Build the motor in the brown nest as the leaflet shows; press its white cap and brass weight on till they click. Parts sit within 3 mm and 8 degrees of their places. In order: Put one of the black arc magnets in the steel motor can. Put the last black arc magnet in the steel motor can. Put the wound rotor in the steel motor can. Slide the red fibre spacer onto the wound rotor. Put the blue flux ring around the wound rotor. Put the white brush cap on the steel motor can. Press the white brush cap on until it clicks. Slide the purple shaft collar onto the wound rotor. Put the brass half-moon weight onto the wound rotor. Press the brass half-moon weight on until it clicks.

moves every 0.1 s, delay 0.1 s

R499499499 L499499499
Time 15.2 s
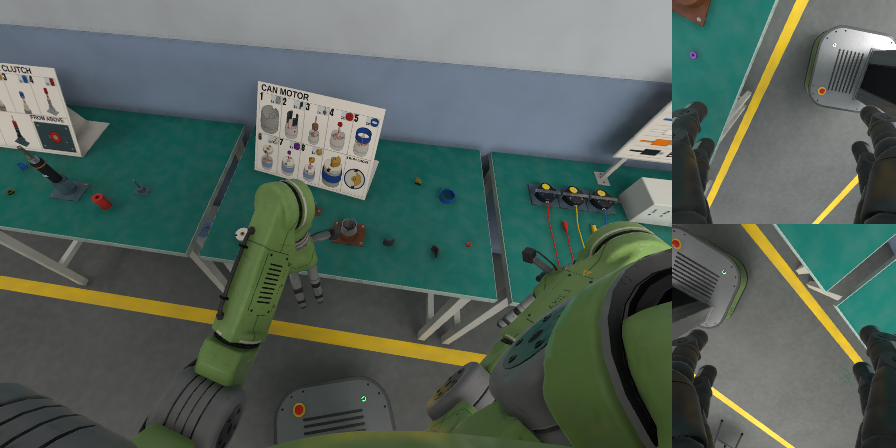C558 R601661301500600502576499565126t518426647i518574647m482574647r482426647e543616252 L481661323502600501528501404126t518574647i518426647m482426647r482574647e452622253

L499495499
L500489499501500500500
R500500499 L500477499503500499500
L499464498506500498500
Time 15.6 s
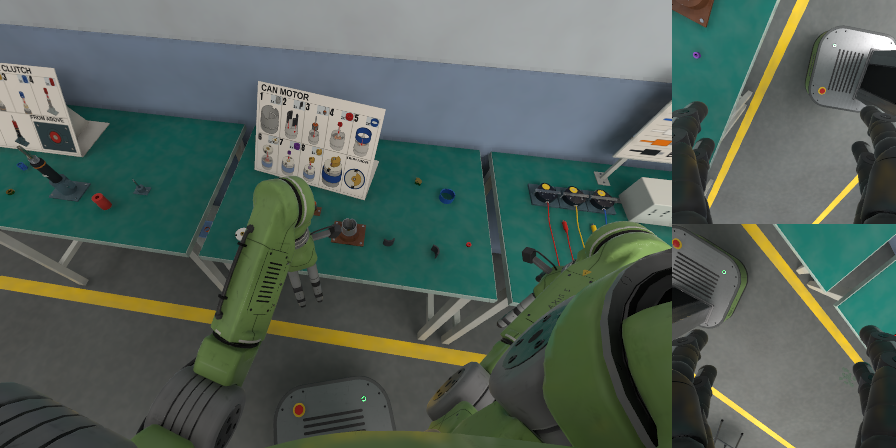C558 R601661301499600502576499565126t518426647i518574647m482574647r482426647e543616252 L481658322502600502528502404126t518574647i518426647m482426647r482574647e453621253

L499457497511500496500
L499456497517500494500
L499465497517500494500
L499478497513500496500
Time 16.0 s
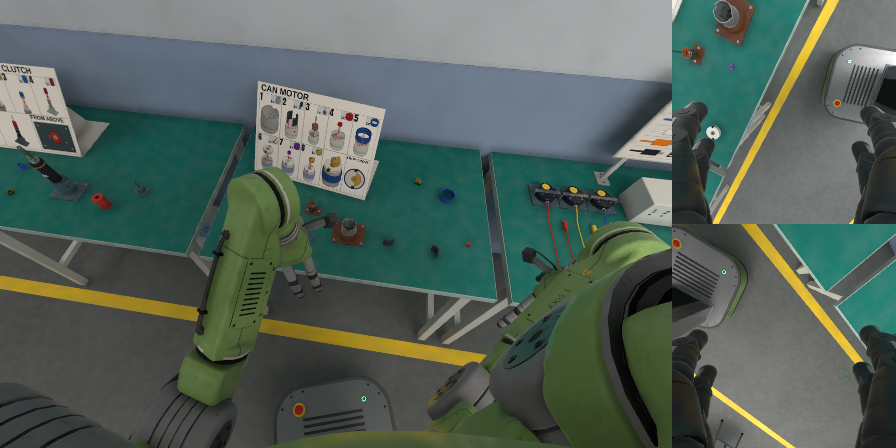C558 R601661301499600502576499565126t518426647i518574647m482574647r482426647e543616252 L481641323509597521529518406126t518574647i518426647m482426647r482574647e451619249

L499489498508500498500
hold
hold
hold
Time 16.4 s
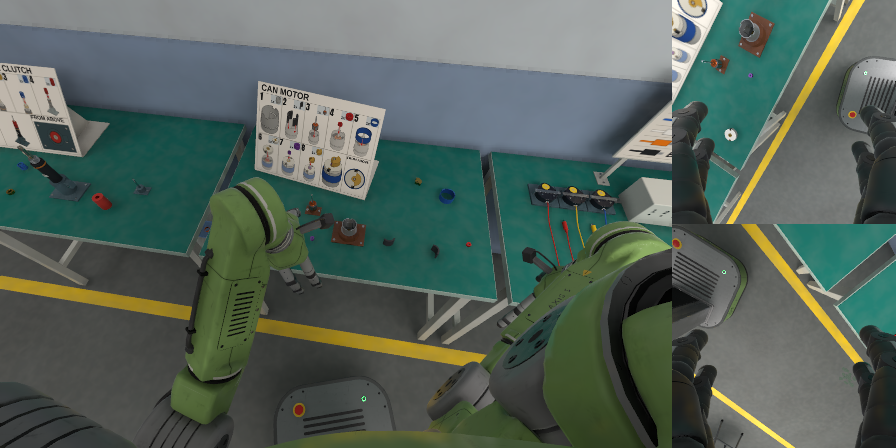C558 R601661301499600502576499565126t518426647i518574647m482574647r482426647e544616252 L480637322512595530529526408126t518574647i518426647m482426647r482574647e449622245

hold
B503496500
B510487500
B520475500
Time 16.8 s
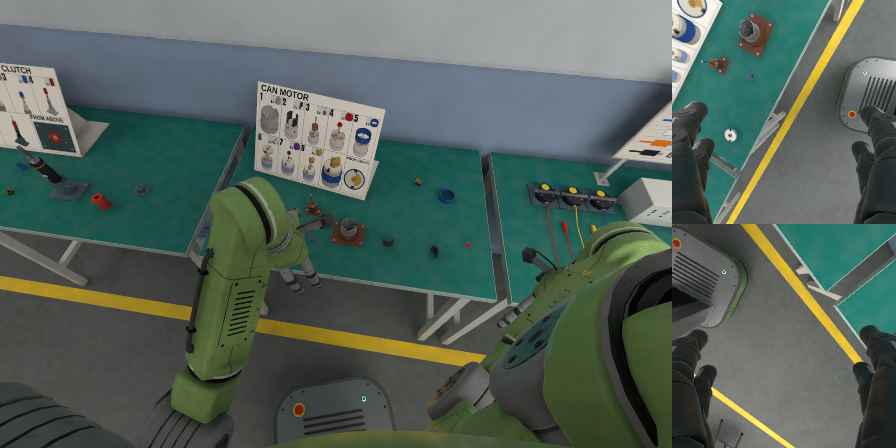C558 R602661301500600502576499565126t518426647i518574647m482574647r482426647e544616253 L481637323512595530529526408126t518574647i518426647m482426647r482574647e450622246

B529464500
B535457500
B537455499
B534459499
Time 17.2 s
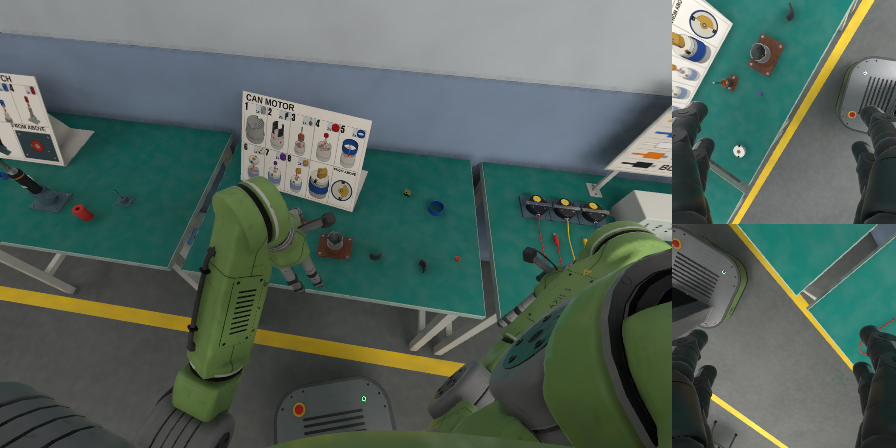C558 R602661301500600502576499565126t518426647i518574647m482574647r482426647e542617251 L481637323512595530529526408126t518574647i518426647m482426647r482574647e448622244

B527467500
B517478500
hold
hold
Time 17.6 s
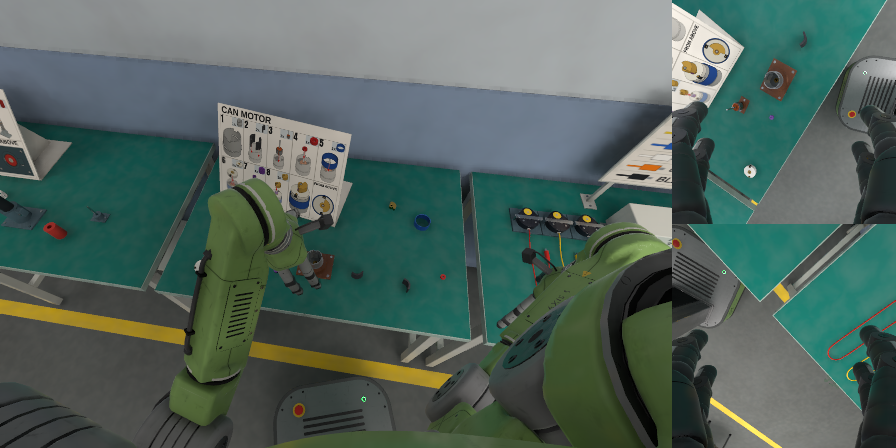C558 R600662299499600501576500565126t518426647i518574647m482574647r482426647e540616249 L479637321511595529529525408126t518574647i518426647m482426647r482574647e446621241

hold
hold
L503501504
hold
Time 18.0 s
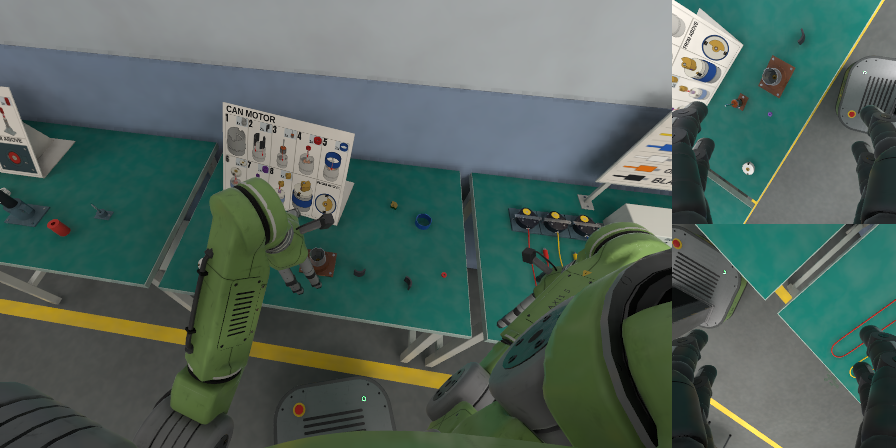C558 R602661302500600502576499565126t518426647i518574647m482574647r482426647e545616254 L481637323512595530529526408126t518574647i518426647m482426647r482574647e451622247

hold
hold
hold
hold
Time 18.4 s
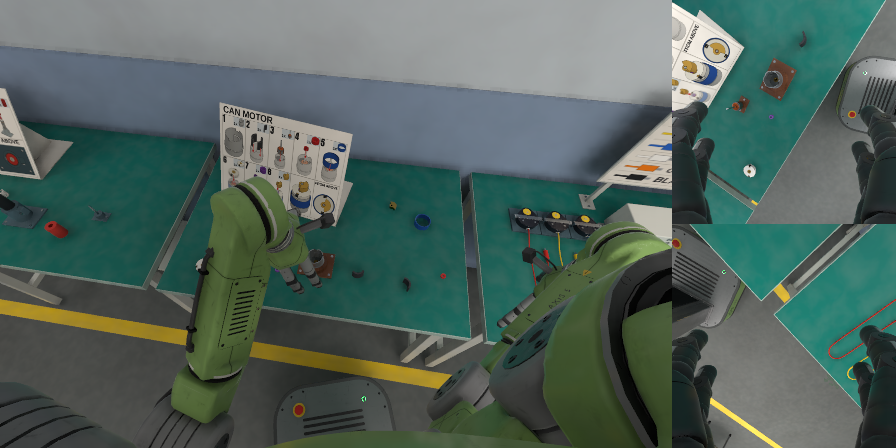C558 R601662301499600502576500565126t518426647i518574647m482574647r482426647e543616252 L480637322511595530529525408126t518574647i518426647m482426647r482574647e449622245

hold
R500501500 L500502500
R500506501e500506500 L501506501e500506500
R500512500e500512500 L501512500e500512500
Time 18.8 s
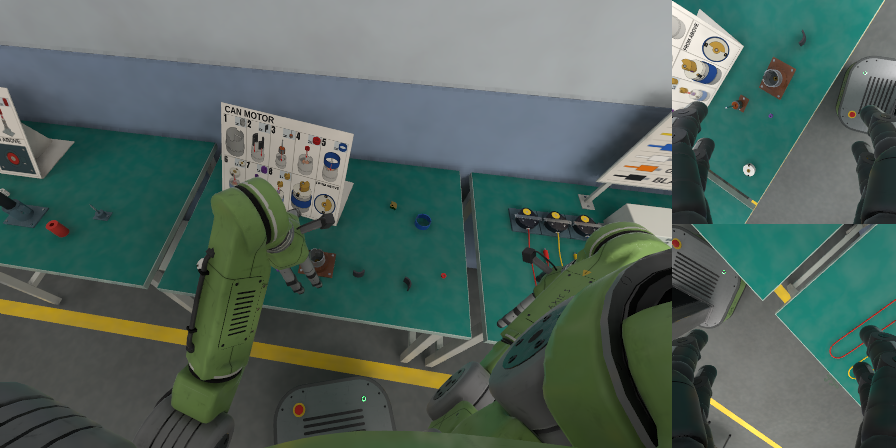C558 R601661301500600502576499565126t518426647i518574647m482574647r482426647e544616253 L481637323512595530529526408126t518574647i518426647m482426647r482574647e450622246

R500518499e500518500 L500518499e500518500
R500523499e500522500 L499523499e500522499
R499527499e500526500 L499527499e500526499
R499527499e500526500 L499527499e500526499
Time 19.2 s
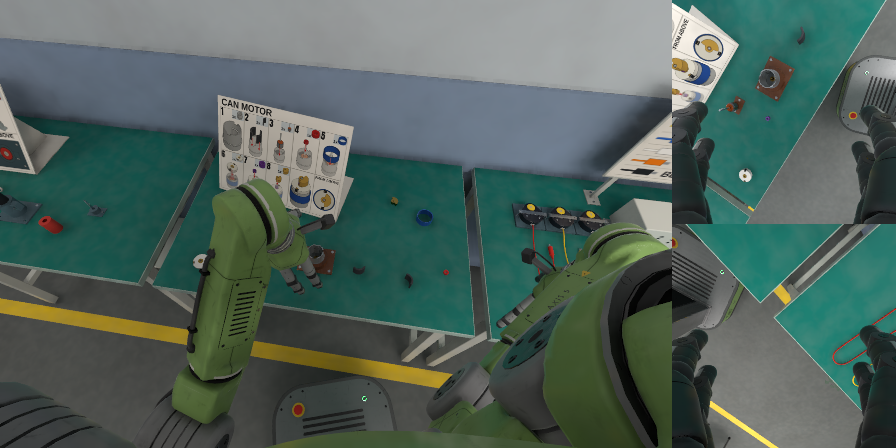C558 R601663301499600502576499565126t518426647i518574647m482574647r482426647e543616252 L481638323512595530529525408126t518574647i518426647m482426647r482574647e449621245

R500523499e500523500 L499523499e500524500
R500521499e500522500 L499521499e500522500
R500521499e500522500 L500521499e500522500
R500521499e500522500 L500522499e500522500
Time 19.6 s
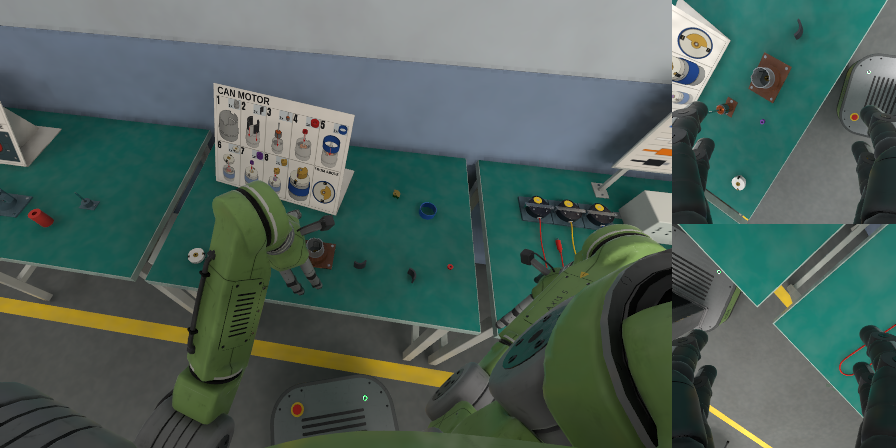C558 R601663301499600502576499565126t518426647i518574647m482574647r482426647e543616252 L480638322512595530529526408126t518574647i518426647m482426647r482574647e449622245

R499522499e500522500 L500522499e500522500
R499522500e500522500 L499522499e500522500
R499522500e500522500 L499522499e500522500
R500521499e500522500 L499521500e500522501
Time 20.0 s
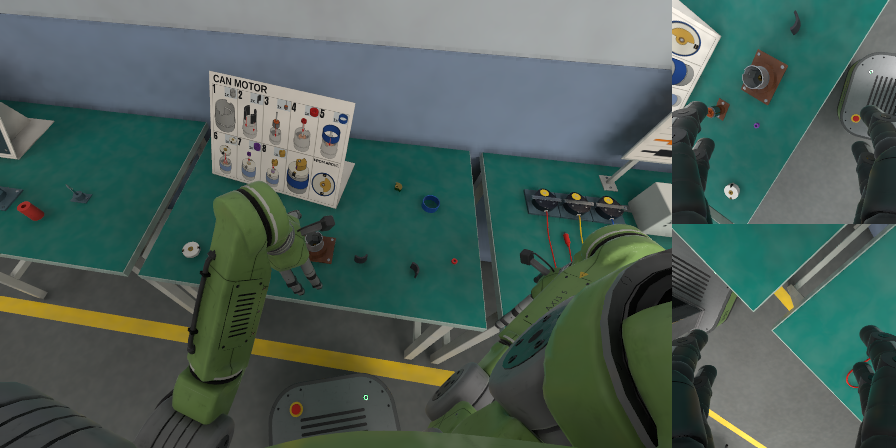C558 R601663301499600502576499565126t518426647i518574647m482574647r482426647e543616252 L481639322512595530529526408126t518574647i518426647m482426647r482574647e449622245

R500521499e500522500 L500521500e500522501
R500521499e500522500 L500521499e500522500
R500521499e500522500 L500521499e500522500
R500520499e500522500 L499521499e500521500
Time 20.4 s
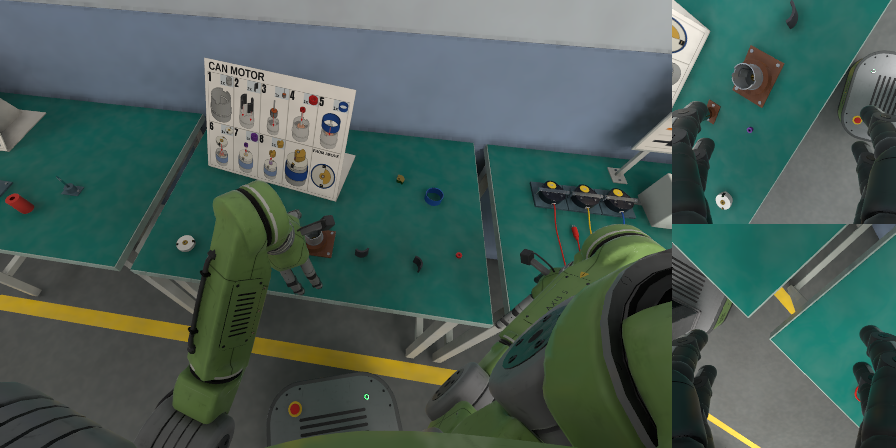C558 R601663301499600502576499565126t518426647i518574647m482574647r482426647e543616252 L481638322512595530529526408126t518574647i518426647m482426647r482574647e449622245

R499519500e500520500 L499519499e500520500
R499515500e500517500 L500515499e501517501
R500510499e501513501 L500510499e501512502
R500503499
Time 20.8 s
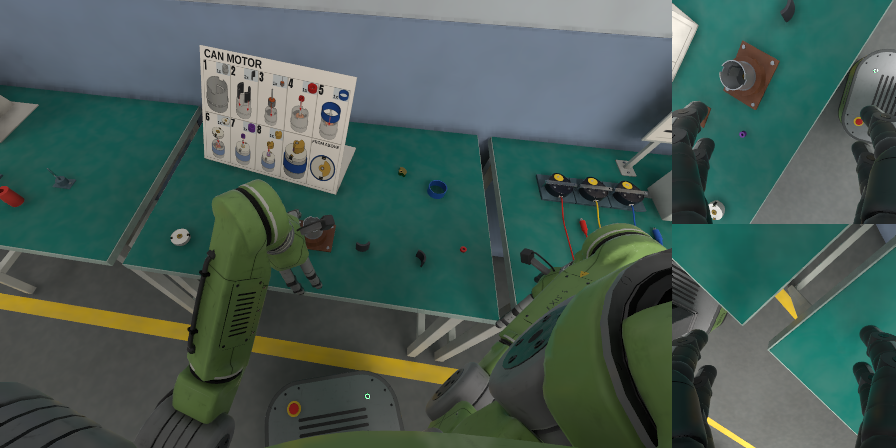C558 R601662301500600502576499565126t518426647i518574647m482574647r482426647e543617252 L481638322512595530529526408126t518574647i518426647m482426647r482574647e449622245

Re501502501 Le501501501
hold
hold
hold
L501500501500504501500t500496500i500504500m500504500r500496500
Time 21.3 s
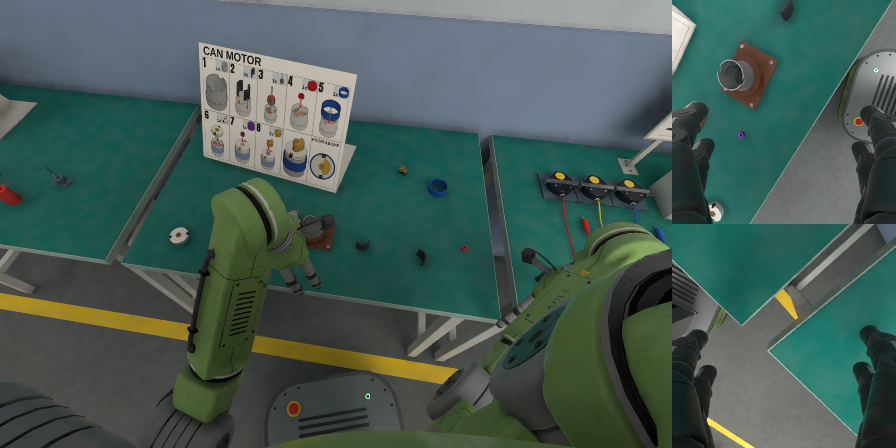C558 R601662301499600502576499565126t518426647i518574647m482574647r482426647e544617253 L481637322512595530529525408126t518574647i518426647m482426647r482574647e450623246

L503500502500508503500t500490500i500510500m500510500r500490500
L506501503501516505500t500488500i500512500m500512500r500488500
L510502504501523507500t500490500i500511500m500511500r500489500
L512501506501529509500t500493500i500511500m500511500r500489500
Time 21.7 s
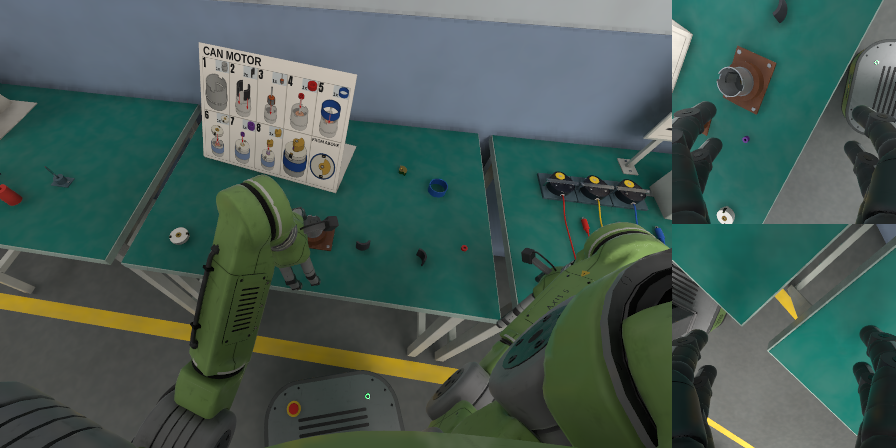C558 R601662301499600502576499565126t518426647i518574647m482574647r482426647e544617252 L482638323511595529517527405113t518565647i518435647m482435647r482565647e450622247

L514502508502534510500t500495500i500511500m500511500r500489500
L515503508502537510500t500495500i500511500m500511500r500489500
L515503508502538510500t500494500i500511500m500511500r500489500
L515502508503537510500t500493500i500511500m500511500r500489500
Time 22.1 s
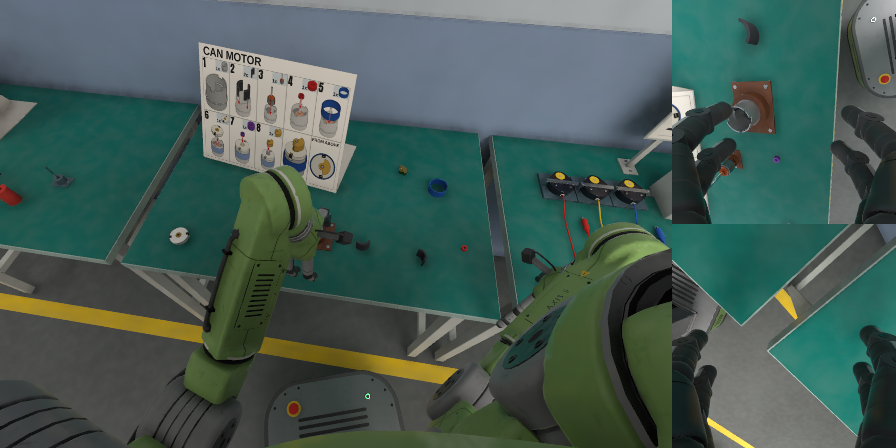C558 R601662301500600502576499565126t518426647i518574647m482574647r482426647e543617252 L488639326511596525469527409092t518556647i518448647m482448647r482552647e452618251

L515502507503537509500t500492500i500511500m500511500r500489500
L515503507503537509500t500491500i500512500m500512500r500488500
L515503508503538508500t500491500i500512500m500512500r500488500
L515504508502538508500t500491500i500512500m500512500r500488500
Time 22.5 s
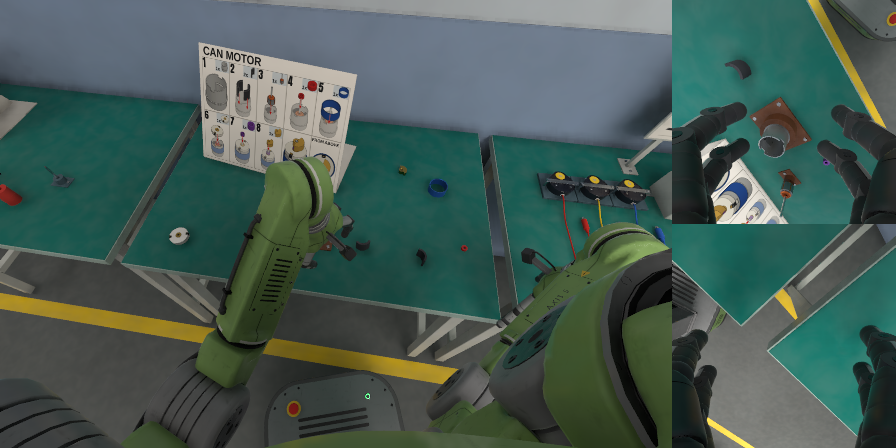C558 R601662301500600502576499565126t518426647i518574647m482574647r482426647e543617252 L494640330510597523423522440069t518547647i518461647m482461647r482539647e455615255

L514504508502538508500t500491500i500512500m500512500r500488500e508498513
L515504508502537508500t500488500i500506500m500506500r500494500
L515504508502537508500t500488500i500506500m500506500r500494500
L515504507502538508500t500487500i500504500m500504500r500496500
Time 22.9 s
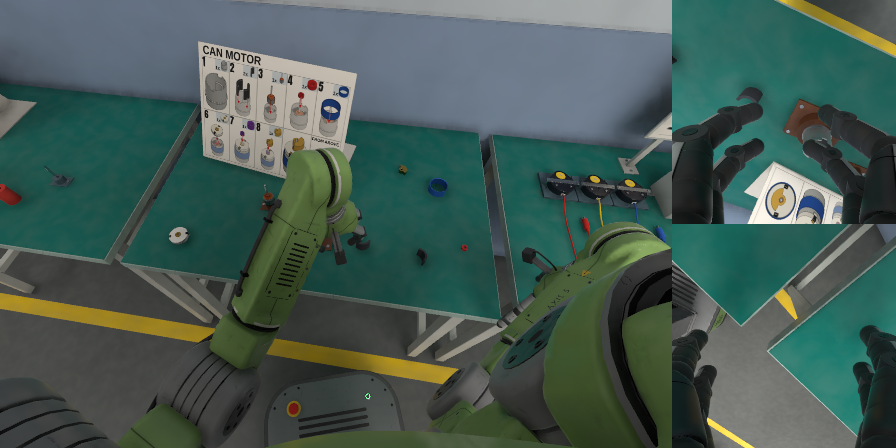C558 R601661301499600502576499565126t518426647i518574647m482574647r482426647e543617252 L500642333510597520401512489044t518535647i518475647m482475647r482525647e459613260

L515505507501538508500t500498499i500506499m500506499r500494499
L515505508500538508500t500495498i500511497m500511497r500489497
L515505508500538507500t500498499i500502499m500502499r500498499
L514506508499538507500t500493499i500505498m500505498r500495498
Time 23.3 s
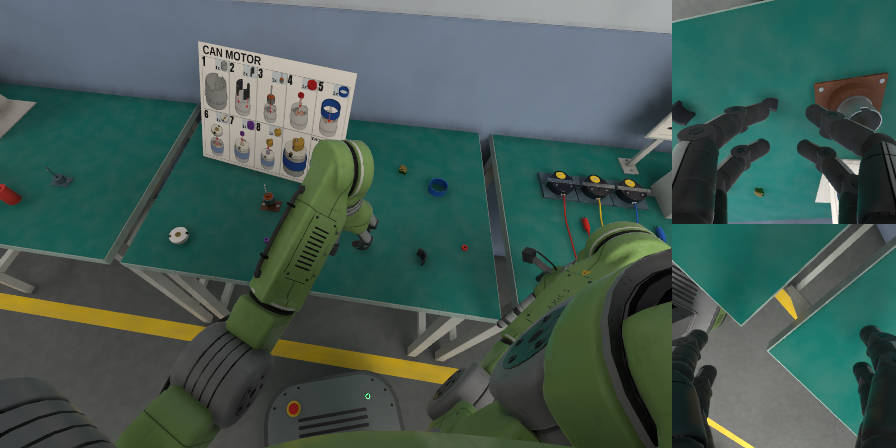C558 R601661301500600502576499565126t518426647i518574647m482574647r482426647e543617252 L507644337508598516409501542028t518526646i518481646m482481646r482519646e463609266

L514507508498538507500t500500501i500495501m500495501r500505501
L515508507496538507500i500498501m500498501r500502501
L515509507496537506500t500500501i500495502m500495502r500505502
L513510507496533504500
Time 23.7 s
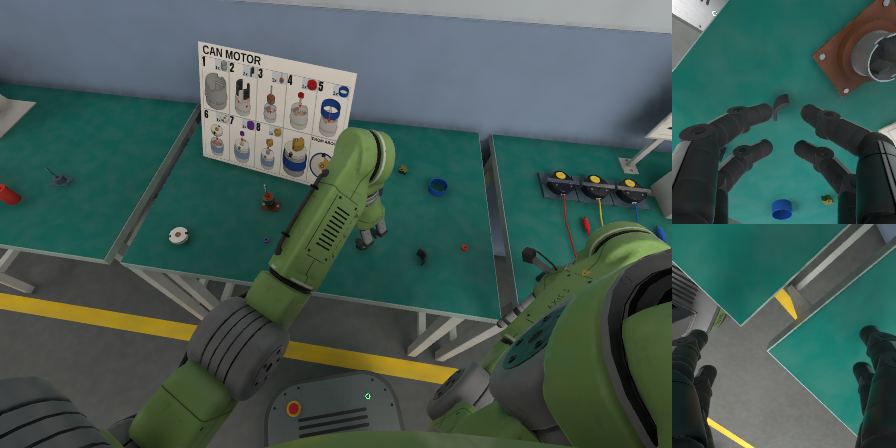C558 R601661301500600502576499565126t518426647i518574647m482574647r482426647e543617252 L513647340504600508445496583025t518522646i518481646m482481646r482519646e469604273

L510511506496527503500
L506512503497519502500
L504511501498512501500
hold
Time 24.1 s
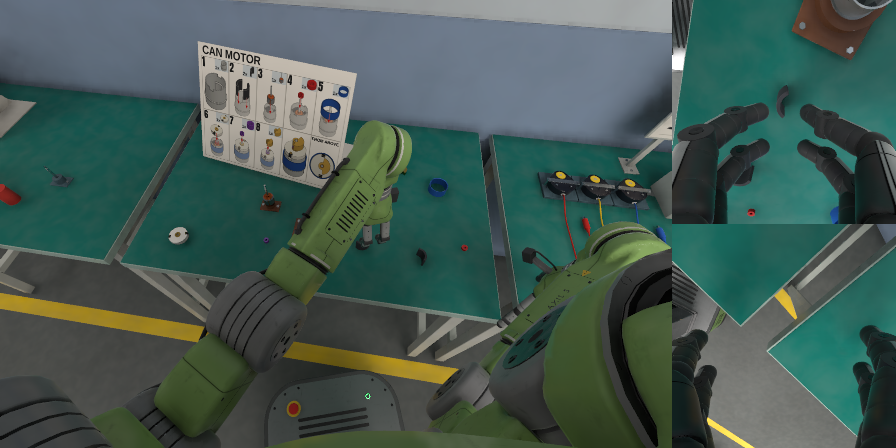C558 R601661301499600502576499565126t518426647i518574647m482574647r482426647e543617252 L518652342500600501481499598026t518521647i518479647m482479647r482521647e474600279

L500501499
L499499499501500500500
hold
L500501499
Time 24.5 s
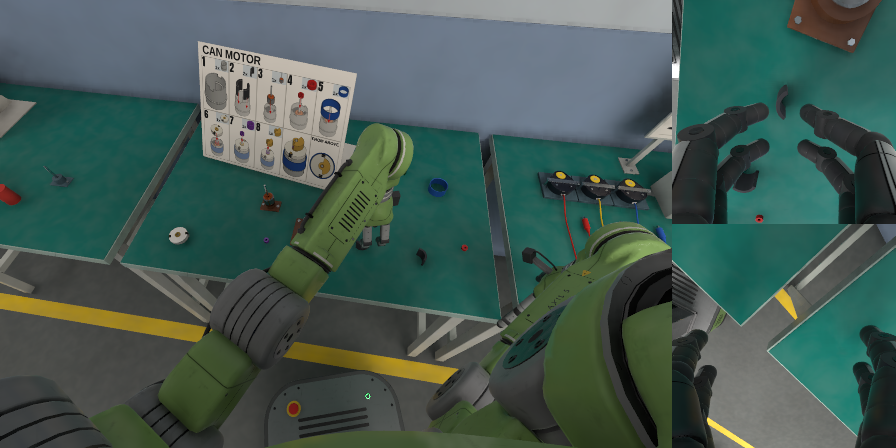C558 R601661301499600502576499565126t518426647i518574647m482574647r482426647e543617252 L518654342500600500486500599026t518521647i518479647m482479647r482521647e475600279

L502506498500503500500e500500499
L504512496500505500500e501503498
L504516494500505500500e501506497
L503518495500504500500e500508497
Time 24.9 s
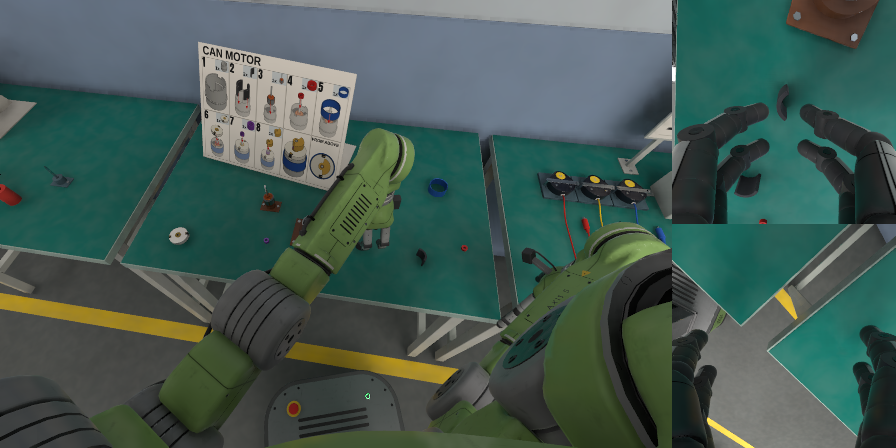C558 R601662301499600502576499565126t518426647i518574647m482574647r482426647e543617252 L519657342500600500490500599026t518521647i518479647m482479647r482521647e475601279

L501516497501503499500
L500513498
L499507499
L499502499500500500500
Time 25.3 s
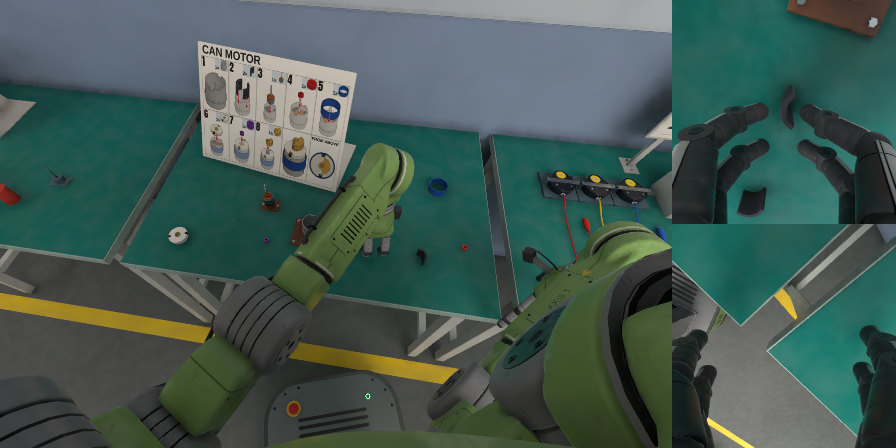C558 R601661301499600502576499565126t518426647i518574647m482574647r482426647e543617252 L520663341500600501494499600026t518521647i518479647m482479647r482521647e475604278

hold
Lt500497500i500503500m500503500r500497500
Lt500495500i500505500m500505500r500495500
Lt500495500i500506500m500506500r500494500
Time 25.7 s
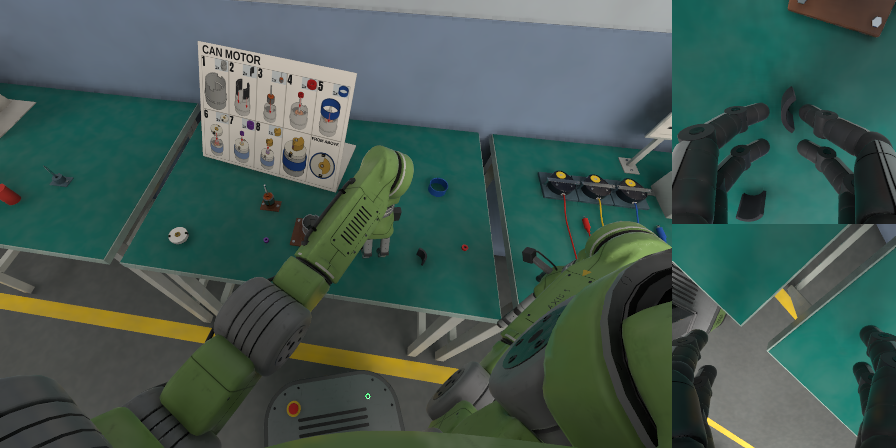C558 R601661301499600502576499565126t518426647i518574647m482574647r482426647e543617252 L520664341500600500494500600023t518519647i518480647m482480647r482520647e475604278

Lt500495500i500506500m500506500r500494500
Lt500495500i500506500m500506500r500494500
Lt500495500i500506500m500506500r500494500
Lt500495500i500506500m500506500r500494500
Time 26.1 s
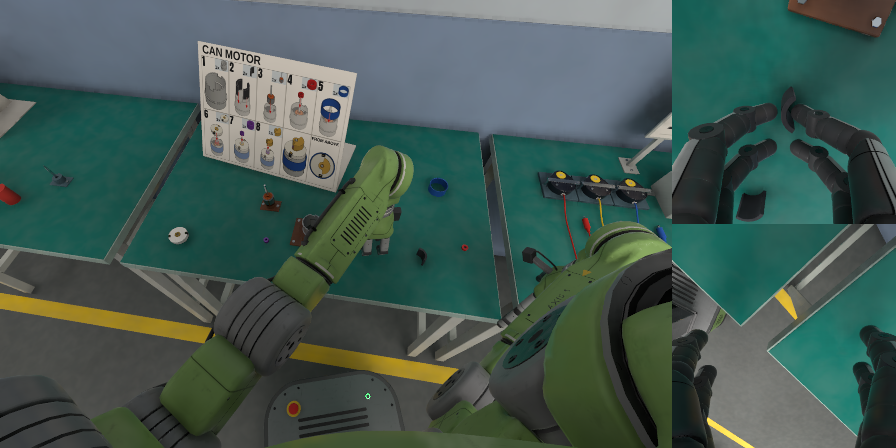C558 R601661301499600502576499565126t518426647i518574647m482574647r482426647e543617252 L520664341500600500494500600010t518513647i518487647m482487647r482513647e475604278

Lt500495500i500506500m500506500r500494500
Lt500495500i500506500m500506500r500494500
Lt500499500i500503499m500502499r500498499
Lt500496498i500508496m500506497r500494497
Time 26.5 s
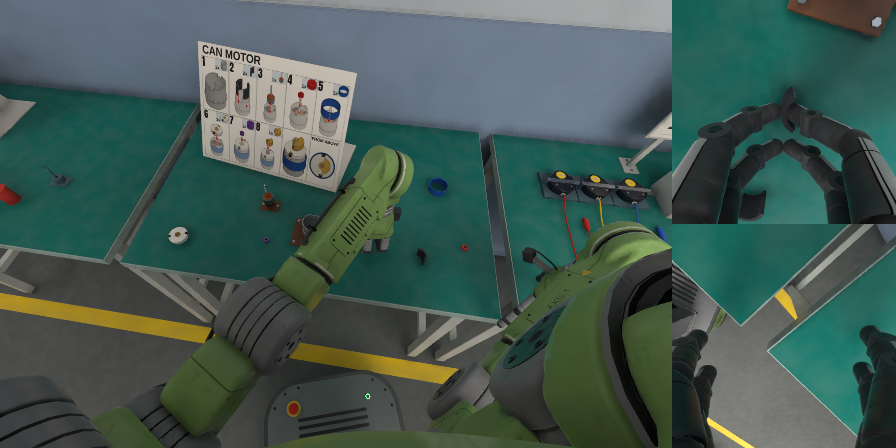C558 R601661301499600502576499565126t518426647i518574647m482574647r482426647e543617252 L520664341500600500494500600001t518508647i518491648m482493647r482507647e475604278

Lt500493496i500513493m500510494r500490494
Lt500491495i500514493m500512494r500488494
hold
Lt500490496m500512495r500488495
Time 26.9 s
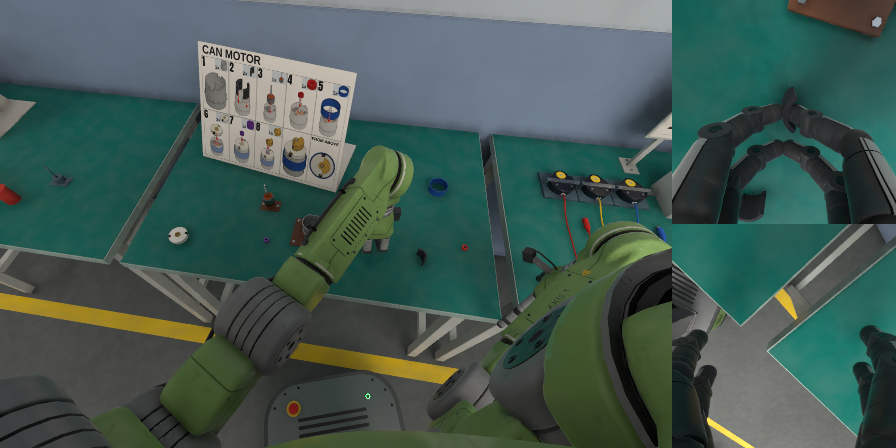C558 R601661301499600502576499565126t518426647i518574647m482574647r482426647e543617252 L520664341500600500494500600000t518508646i518493647m482494646r482506646e475604278

hold
hold
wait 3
L499498499
hold
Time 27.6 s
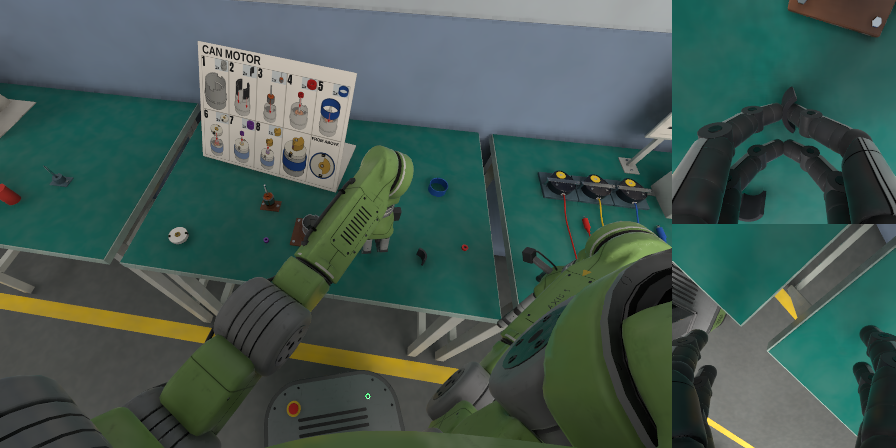C558 R601661301499600502576499565126t518426647i518574647m482574647r482426647e543617252 L520664341500600500494500600000t518508647i518493647m482494646r482506646e475604278

hold
hold
L500495499
L499489499
L496480499500504500500
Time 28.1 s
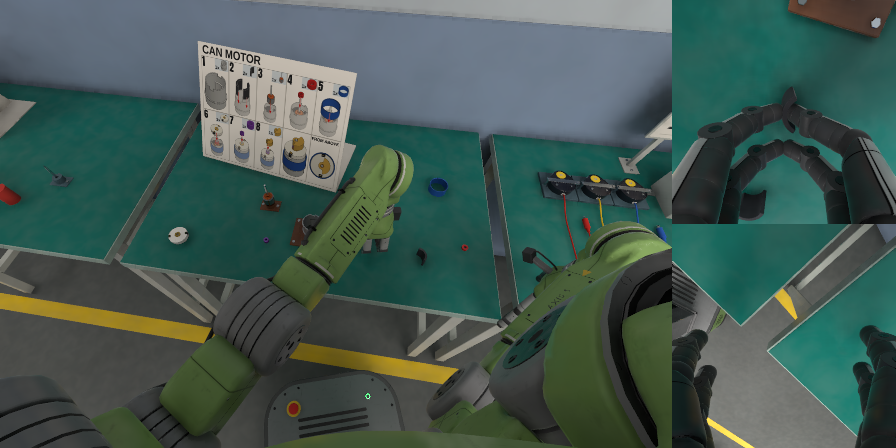C558 R601661301499600502576499565126t518426647i518574647m482574647r482426647e543617252 L520663341500600500494500600000t518508647i518493647m482494646r482506646e475604278

L491475500500510500500
L482471502500521500500
L474471504500530500500
L469475505500537501500e487491499
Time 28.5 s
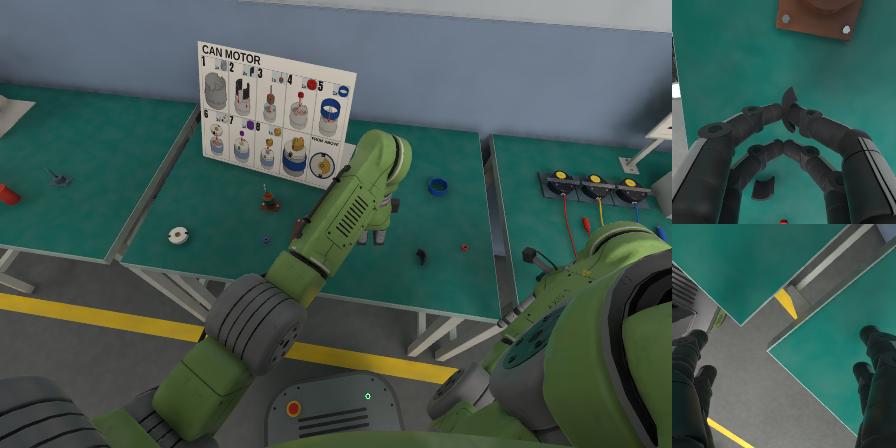C558 R601661301499600502576499565126t518426647i518574647m482574647r482426647e543617252 L517654341500600501509499600000t518508647i518492647m482494646r482506646e473599278

Re500497500 L467480505500540501500e487499500
L466485505499541501500e487502500
L466487505499541501500e487500500
Re500500500 L466491505500541501500e488503500
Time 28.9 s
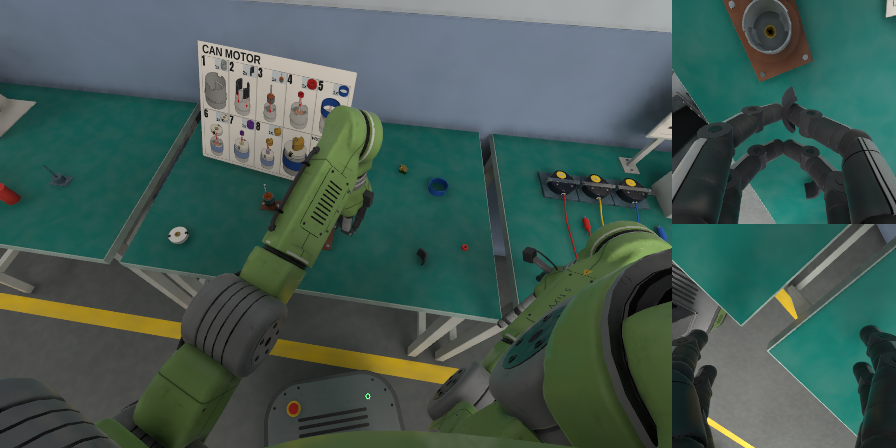C558 R601661301499600502576499565126t518426647i518574647m482574647r482426647e543616252 L504645344500600501559499580000t518508647i518492647m482494646r482506646e467597277

L466493505500541501500e488503500
L466495505500541501500
L467497505500540500500
L470500504500537500500
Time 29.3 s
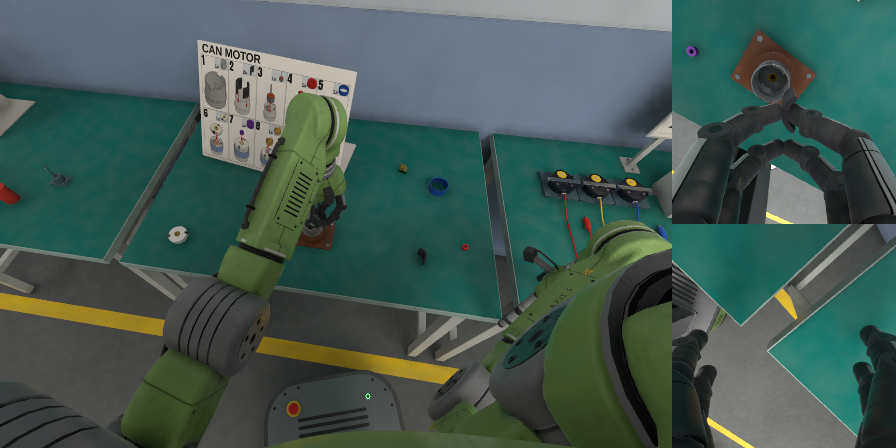C558 R601660301499600502576499565126t518426647i518574647m482574647r482426647e543615252 L490641346500600501594500534000t518508647i518492647m482494646r482506646e462597277

L474502503500532501500
L481504502500523501500
L488506501500514501500
L494505500500507500500
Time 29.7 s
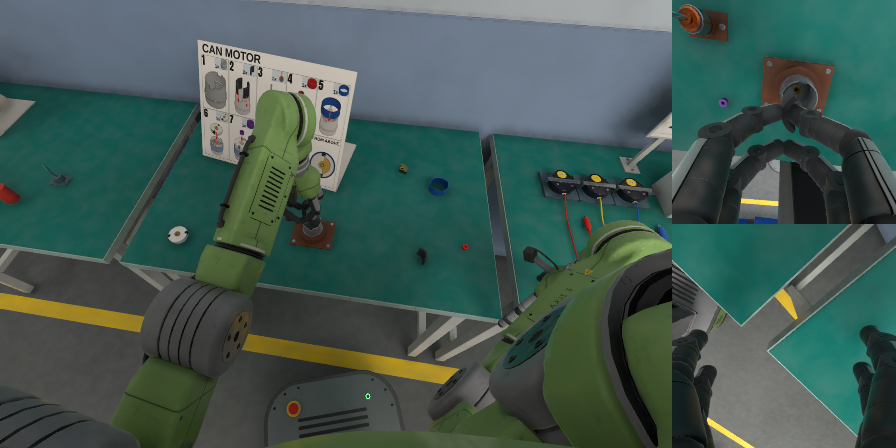C558 R601660301499600502576499565126t518426647i518574647m482574647r482426647e543615252 L480642348500600500600500490000t518508647i518492647m482494646r482506646e458595276

hold
hold
hold
L504502498501499502500t500492497i500510496m500509496r500491496
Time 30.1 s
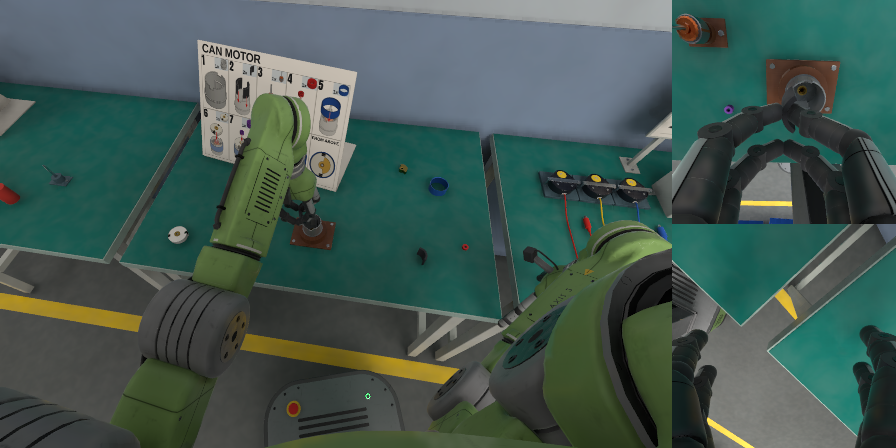C558 R601660301499600502576499565126t518426647i518574647m482574647r482426647e543615252 L478644349500600500599500484000t518508647i518492647m482494646r482506646e457595275

Re500499500 L508506497501499504500t500494497i500508497m500507497r500493497e506509500
Re500498500 L509509496501500506500i500507497m500506497r500494497e508511500
L508509496501500507500t500495498i500506498m500505498r500495498
L504509498501500506500t500496498m500504498r500496498
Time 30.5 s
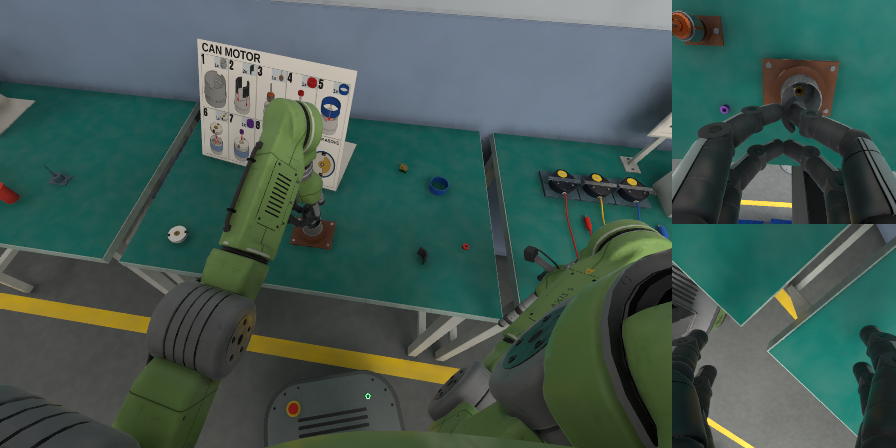C558 R601660301499600502576499565126t518426647i518574647m482574647r482426647e543614252 L481645348495600501599505485000t518508647i518492647m482494646r482506646e459597275

L499509499501500504500i500505498
L497509499
L497508499t500497499i500505498m500503499r500497499
L497507499
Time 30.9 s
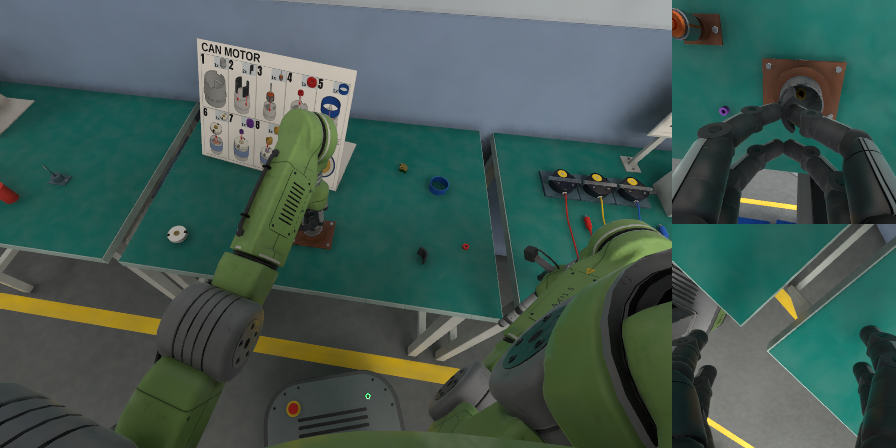C558 R601660301499600502576499565126t518426647i518574647m482574647r482426647e543614252 L481649348489599502598512485001t518508646i518491647m482494646r482506646e461599275

L498507499500500498500
L498507499499500495500
L497507500499500493500
L497507500500500494500i500504499
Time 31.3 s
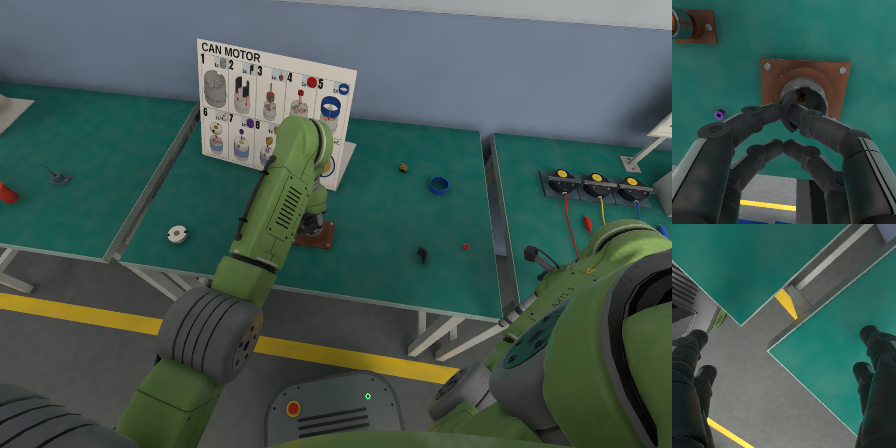C558 R601660301499600502576499565126t518426647i518574647m482574647r482426647e543614252 L480652348492600501598508485001t518508647i518491647m482493646r482507646e460601275

L498509499500500496500i500504499
L499509498499500497500
L499509499499500497500
hold
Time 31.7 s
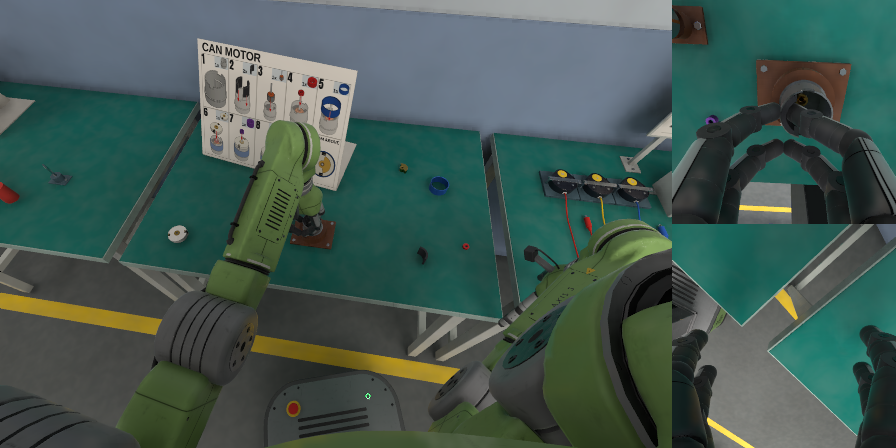C558 R601660301499600502576499565126t518426647i518574647m482574647r482426647e543614252 L480655348498600501599502485002t518508647i518490648m482493646r482507646e458603275

hold
hold
Lt500498499i500504498m500502499r500498499
Lt500499500i500501500m500501500r500499500
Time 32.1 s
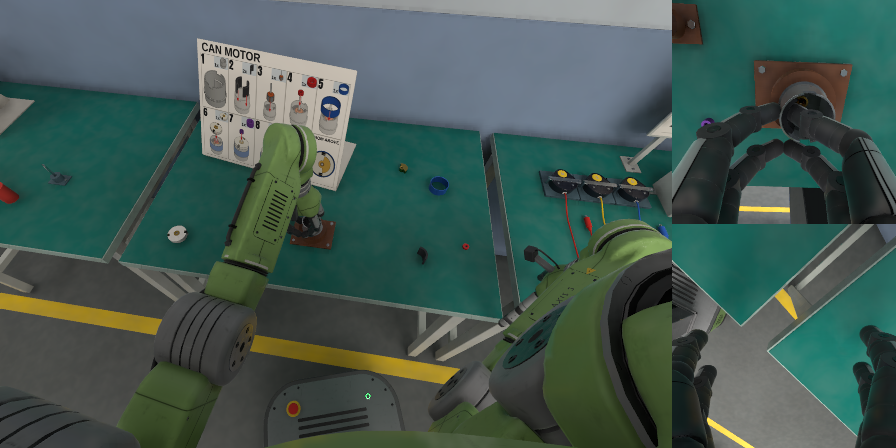C558 R601660301499600502576499565126t518426647i518574647m482574647r482426647e543614252 L480656348500600501599500485002t518508647i518490648m482493646r482507646e458604274

Lt500501500i500499500m500499500r500501500
Lt500501500i500499500m500499500r500501500
Lt500502500i500498500m500498500r500502500
Lt500503500i500498500m500497500r500503500
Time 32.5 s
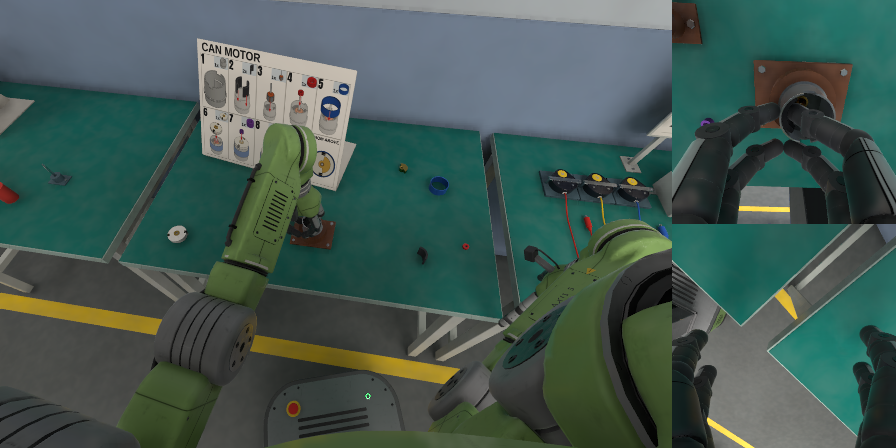C558 R601660301499600502576499565126t518426647i518574647m482574647r482426647e543614252 L480657348500600500599500485005t518510647i518489648m482492647r482508647e458604274

Lt500504500i500496500m500496500r500504500
Lm500496500r500504500
Lt500501500i500499499m500497500r500503500
hold
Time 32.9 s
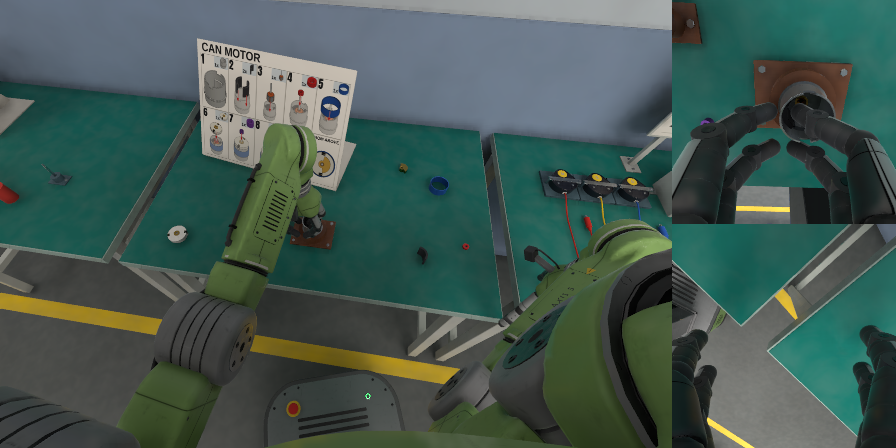C558 R601660301499600502576499565126t518426647i518574647m482574647r482426647e543614252 L480657348500600500599500485012t518513647i518485648m482489647r482511647e458604274

Li500501499
L499500499
L498500499
hold
L498498499
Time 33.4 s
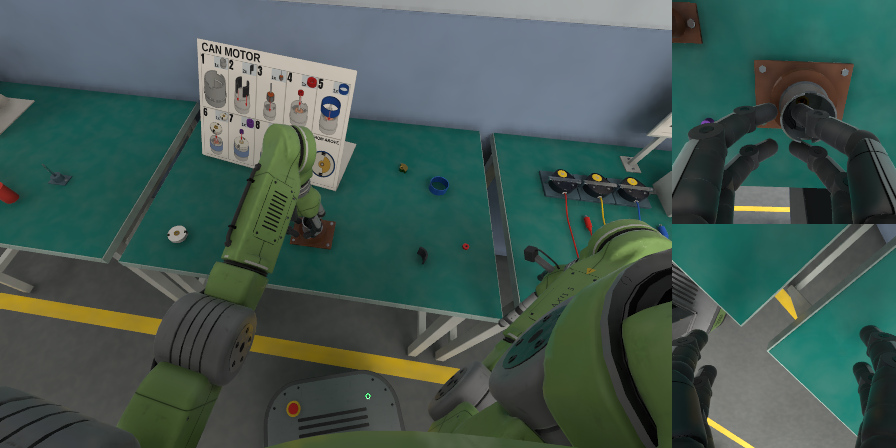C558 R601660301499600502576499565126t518426647i518574647m482574647r482426647e543614252 L480657348500600500599500485011t518513647i518486647m482487647r482513647e458604274

L499493499
L500487499t500502500i500498500m500497500r500503500
L504481498502499499500t500508500i500493500m500492500r500508500
L510480496506499498500i500493500m500492500r500508500
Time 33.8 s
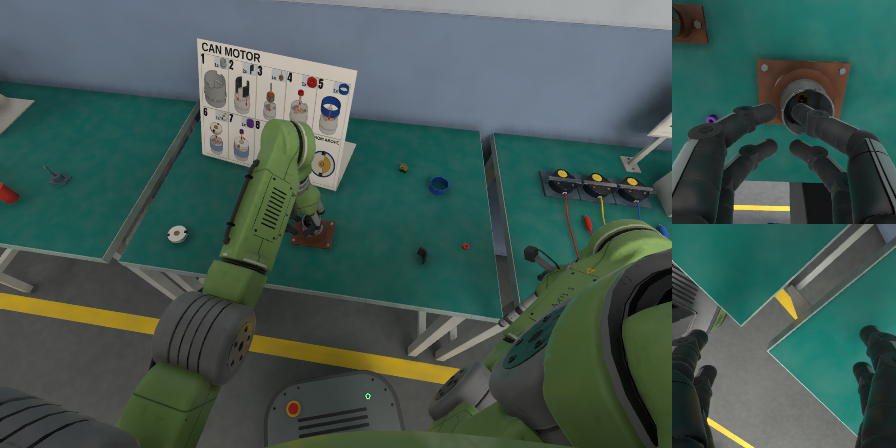C558 R601660301499600502576499565126t518426647i518574647m482574647r482426647e543614252 L480653348500600501599500485013t518515647i518485647m482486647r482514647e458603274

L525485491512497496500
L541490486517495493500
L552494483517494490500
L556496483513494488500
